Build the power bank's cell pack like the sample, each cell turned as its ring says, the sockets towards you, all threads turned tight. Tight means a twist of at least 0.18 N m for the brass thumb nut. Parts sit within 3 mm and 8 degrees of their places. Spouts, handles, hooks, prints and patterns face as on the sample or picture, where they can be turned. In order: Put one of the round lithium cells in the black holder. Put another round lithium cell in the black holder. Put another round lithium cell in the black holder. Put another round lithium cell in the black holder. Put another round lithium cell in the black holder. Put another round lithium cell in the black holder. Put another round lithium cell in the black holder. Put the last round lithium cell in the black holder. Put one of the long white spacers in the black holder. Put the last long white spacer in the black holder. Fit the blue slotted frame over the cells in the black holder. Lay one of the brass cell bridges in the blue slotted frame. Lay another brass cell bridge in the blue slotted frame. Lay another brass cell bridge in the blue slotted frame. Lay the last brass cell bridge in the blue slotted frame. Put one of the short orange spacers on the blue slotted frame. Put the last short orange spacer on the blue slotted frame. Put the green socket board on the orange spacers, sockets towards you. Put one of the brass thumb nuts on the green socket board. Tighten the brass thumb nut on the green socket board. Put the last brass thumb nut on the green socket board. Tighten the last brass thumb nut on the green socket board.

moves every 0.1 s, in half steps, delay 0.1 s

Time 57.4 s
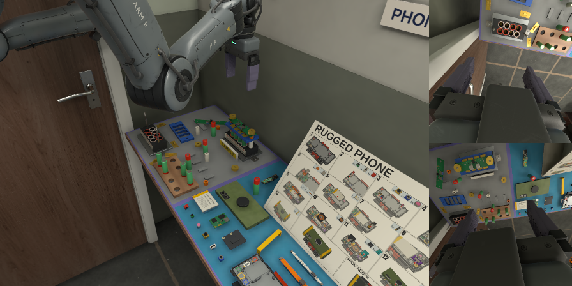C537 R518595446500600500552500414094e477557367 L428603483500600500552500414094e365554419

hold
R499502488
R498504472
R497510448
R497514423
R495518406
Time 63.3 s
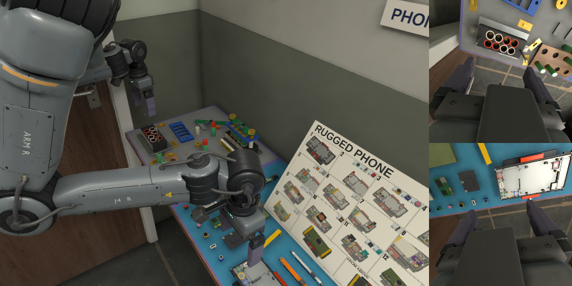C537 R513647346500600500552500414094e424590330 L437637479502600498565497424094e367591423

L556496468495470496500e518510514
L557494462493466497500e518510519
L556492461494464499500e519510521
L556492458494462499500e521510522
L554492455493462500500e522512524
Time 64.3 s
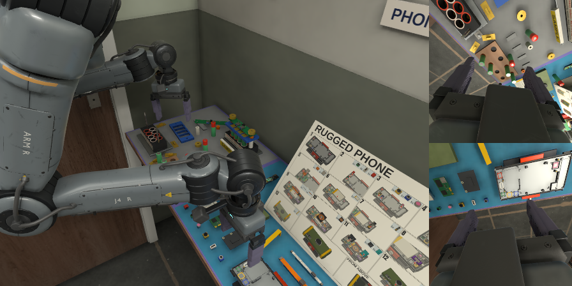C537 R513647346500600500552500414094e424590330 L466634457506600493598492483094e377596437

L528496456498460504500e519504523
L520498459501462504500e518504522
L515498462502464506500e517504520
L512498465502466506500e515504518
L510500469502470503500e514502517
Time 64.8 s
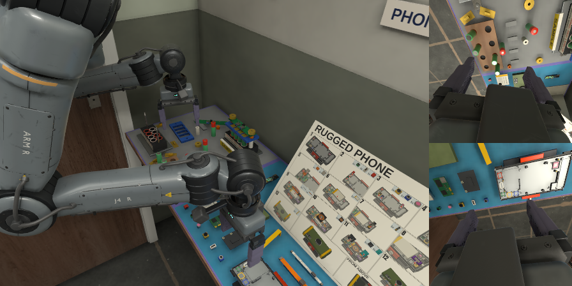C537 R513647346500600500552500414094e424590330 L472633445503600495598498520094e383597444

L506502474502472503500e512500516
L504502478502474503500e510500515
L503502480502478503500e509500513
L501502484504484502500e507500510
L499502488503488500500e505500507
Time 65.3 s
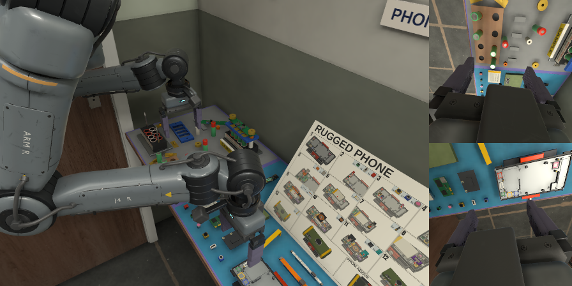C537 R513647346500600500552500414094e424590330 L474633438501600498589500545094e386598449

L499500491501490502500
L499500496
L500500500500498500500
hold
hold
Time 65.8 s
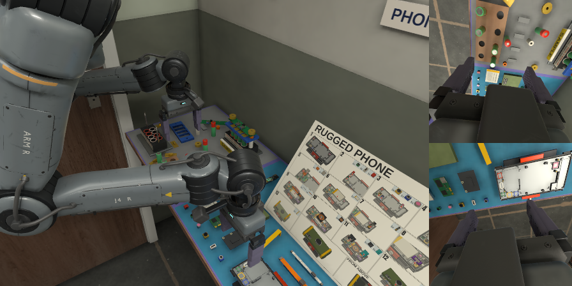C537 R513647346500600500552500414094e424590330 L474633436500600500586500552094e387598450

hold
L492508503500500500490
L480518507500500500464
L464530511
L453540516500500500460
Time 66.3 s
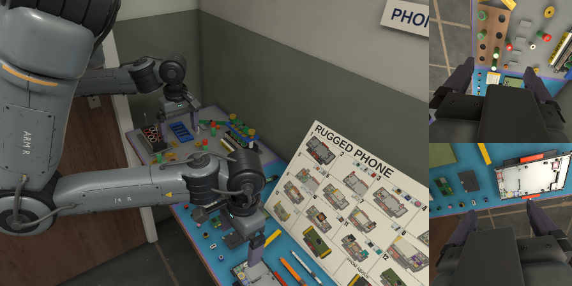C537 R513647346500600500552500414094e424590330 L471636437500600500586500552090e384597450

L443548520500500500460
L439552521500502500463
L442550519
L448544517
L463534514
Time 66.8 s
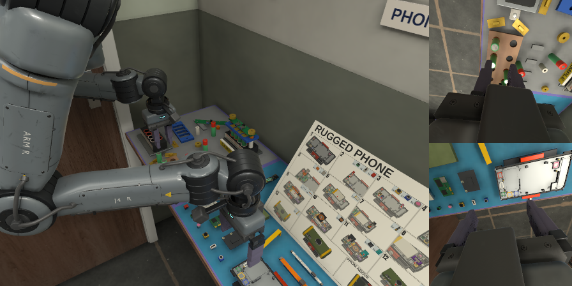C537 R513647346500600500552500414094e424590330 L455649442500600500586500551032e367593449

L477522509
L488510504
hold
hold
hold
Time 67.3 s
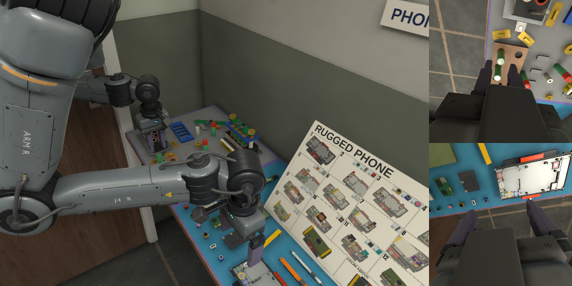C537 R513647346500600500552500414094e424590330 L451653444500600500586500551032e361591446

L502514499
L502530499
L502534499
L500530500
L498518501
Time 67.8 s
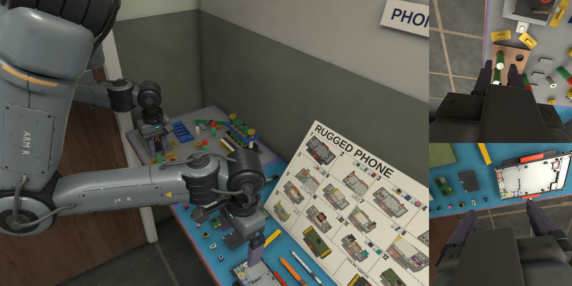C537 R513647346500600500552500414094e424590330 L451659444500600500586500551032e362591445

L500506500
hold
L500500500500500500481
hold
hold
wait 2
